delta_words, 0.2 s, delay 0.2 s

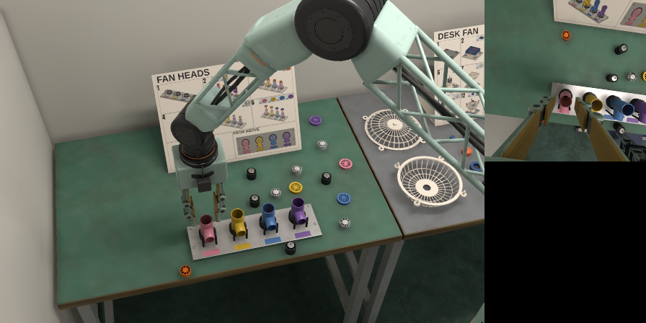R -113 1234 897, 0 100 0, 98 0 22, 52. Base. Camera 2144, -1 75 66, 100 1 0

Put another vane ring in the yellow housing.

R left 1 up 8 near 2 B500500500
